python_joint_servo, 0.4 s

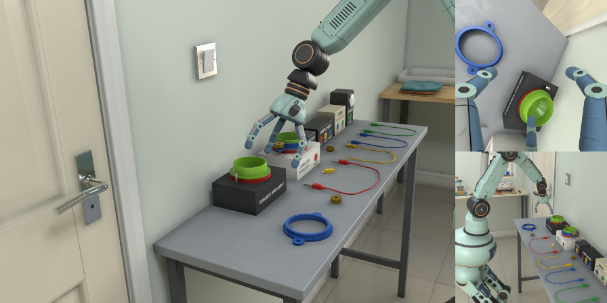R joints -39 19 110 32 25 -10, 355 403 170, 8 47 -88, 92 30 25, 124, tips 0 -69 147, 61 35 147, -61 36 147. Torso joints 250. Base. Camera -485 1140 566, 77 -55 -33, -60 -80 -5
arm.servo_j([-0.688, 0.327, 1.928, 0.551, 0.441, -0.176])
arm.gripper.move(0.124)
arm.move_thumb(0.000, -0.069, 0.147)
arm.move_index(0.061, 0.035, 0.147)
arm.move_middle(-0.061, 0.036, 0.147)
torso.move(0.250)
base.move(0.000, 0.000, 0.000)

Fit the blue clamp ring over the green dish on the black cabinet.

arm.servo_j([-0.896, 0.396, 1.938, -0.050, 0.549, 0.505])
arm.gripper.move(0.125)
arm.move_thumb(0.000, -0.070, 0.147)
arm.move_index(0.061, 0.036, 0.147)
